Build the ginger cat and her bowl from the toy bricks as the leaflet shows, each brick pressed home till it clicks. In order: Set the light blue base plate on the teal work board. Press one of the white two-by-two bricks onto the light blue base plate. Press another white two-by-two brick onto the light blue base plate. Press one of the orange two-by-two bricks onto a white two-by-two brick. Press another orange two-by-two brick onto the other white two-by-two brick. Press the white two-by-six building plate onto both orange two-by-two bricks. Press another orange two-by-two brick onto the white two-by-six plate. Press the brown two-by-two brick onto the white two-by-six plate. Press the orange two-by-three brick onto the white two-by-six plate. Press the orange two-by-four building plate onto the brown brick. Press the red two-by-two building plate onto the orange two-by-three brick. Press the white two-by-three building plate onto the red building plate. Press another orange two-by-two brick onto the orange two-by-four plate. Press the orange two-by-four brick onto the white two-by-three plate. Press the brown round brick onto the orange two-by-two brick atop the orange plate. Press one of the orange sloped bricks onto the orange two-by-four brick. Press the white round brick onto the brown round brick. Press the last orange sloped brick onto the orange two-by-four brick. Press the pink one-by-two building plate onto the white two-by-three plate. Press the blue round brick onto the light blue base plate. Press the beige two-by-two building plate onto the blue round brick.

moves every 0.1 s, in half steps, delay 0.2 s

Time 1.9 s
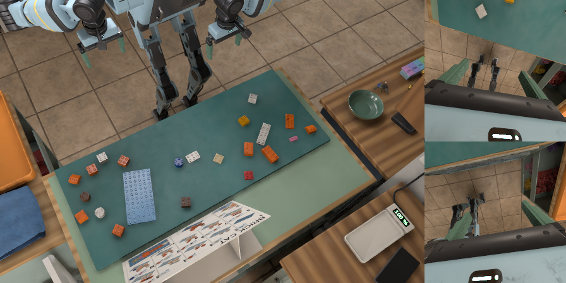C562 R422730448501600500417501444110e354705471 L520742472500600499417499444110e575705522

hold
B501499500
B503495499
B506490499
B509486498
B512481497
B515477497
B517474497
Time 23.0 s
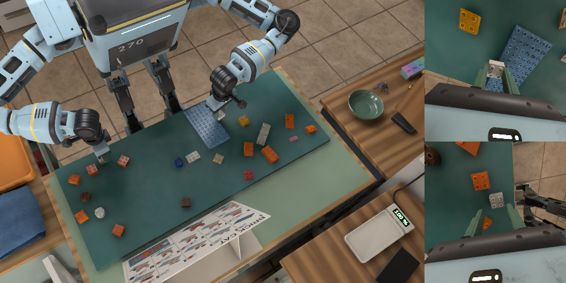C562 R415788387500600500446500584049e338725390 L512788429500600501420501441031e568729481

R500500500 L485520489
L498516498
hold
hold
hold
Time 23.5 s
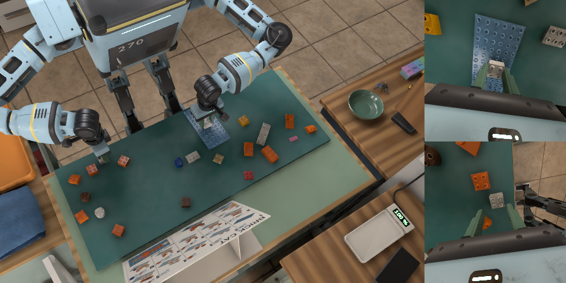C562 R415788387500600500446500584049e338725390 L506791425500600500415500448031e564731476

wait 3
L500502504
L501506510
L501508514
L501510514500498500500
L501510508
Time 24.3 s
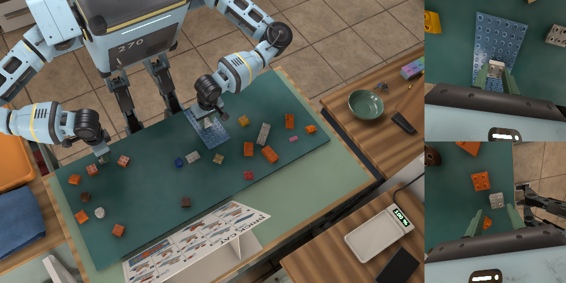C562 R414788387500600500446500584049e338725391 L506792427500600500415500448031e565731477

L502508500
L504508496
L502508498
L500510500
L500518500
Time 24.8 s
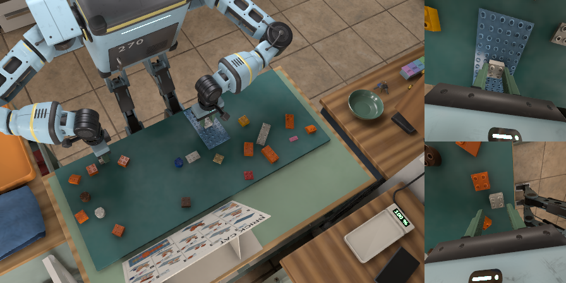C562 R414788387500600500446500584049e338725391 L507794428500600500415500447031e565732478

L500522500
L500522500
L500524500
hold
hold
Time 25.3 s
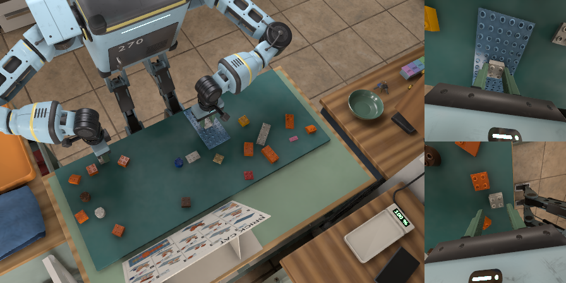C562 R414788387500600500446500584049e338725391 L507794428500600500415500447030e564733478

L500526500502500502500
hold
hold
L500524500
L500514500
L500504500500500502511
L500502500
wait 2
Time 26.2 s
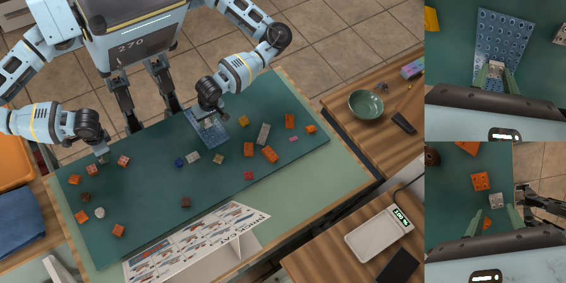C562 R414788387500600500446500584049e338725390 L507795428500600500415500447042e565733478

hold
hold
R494506500500502500500 L500488500
R488512501500504500500 L504472500502498500508
R486522501500504500500 L518454499500492500500
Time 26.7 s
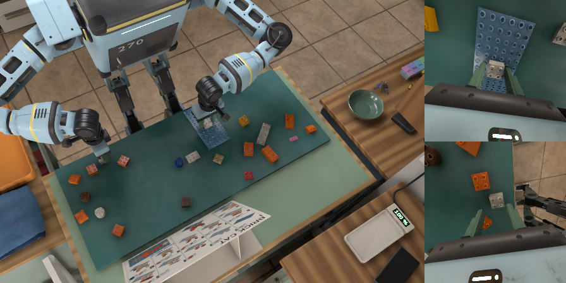C562 R414789387500600500447500585049e338725391 L507794428499600500415499447041e565733478

R488530501500504500500 L538444499500484500500
R494528500 L570458499500470500500
R498520502500500500470 L598478496500456500500
R502510502 L610492495500450500500
L610496495500450498500
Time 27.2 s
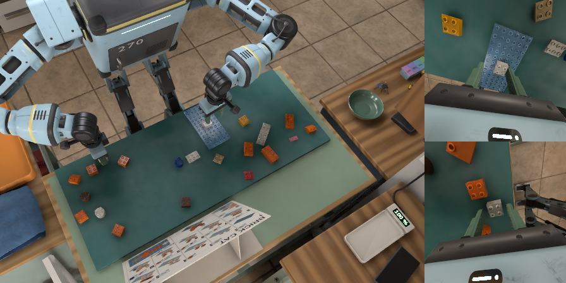C562 R411795387500600500449500586046e336726392 L518783427499600500426499433049e571726486

L610498495502450498500
L610498495500452500500
L610496497500452500500e515484537
L608496498500452498500
L598496496500456498500
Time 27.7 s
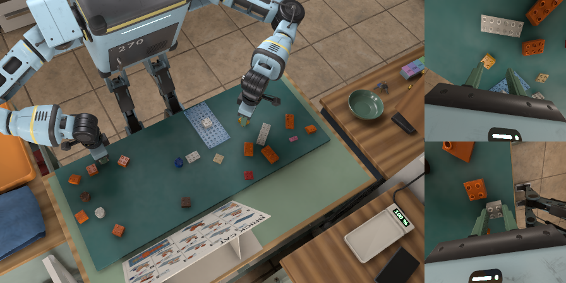C562 R412795387500600500449500586030e336726392 L553781427499600500470500404049e577723499

L584496497500462498500
L558498497500474498500
L536500497500484498500
L516500499500492500500
hold
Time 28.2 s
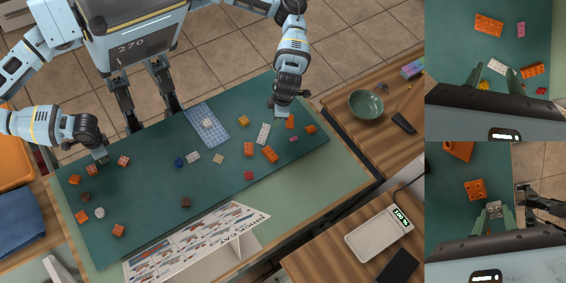C562 R412795387500600500449500586030e336726392 L572781426500600500500500400049e577722502

hold
R500488500e502490498
R504474500e500486496
R520454504500492500500e513492487
R543446511500480500500e538506473
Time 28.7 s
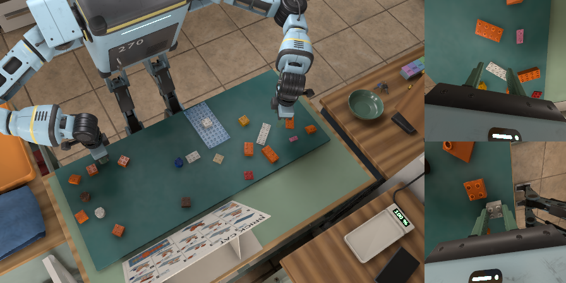C562 R412793387500600500449501586030e336725392 L573781426500600500502500400049e577721502

R576464518500466500500e573522454
R600488524500456500500e604536446 L502500500
R610500525500450500500e620538448
R612502525500450500500e623532458
R610502525500452500500
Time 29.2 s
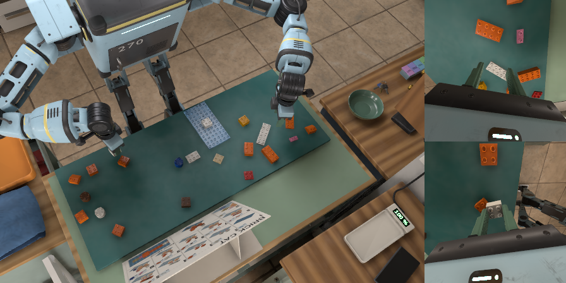C562 R434785392500600500423500564030e358731380 L573781426500600500502500400049e577721502

R610502527500452498500
R612504527500450498500
R612504527500450498500
R610502527500450498500
R608502528500452498500
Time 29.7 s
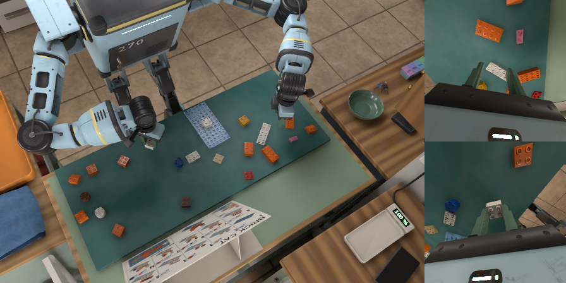C562 R465786400500600501402499521030e393736376 L573781426500600500502500400049e577721502

R612502527500452498500
R612504527500450498500
R610504525500450498500
R608504526500452496500
R600504524500456496500
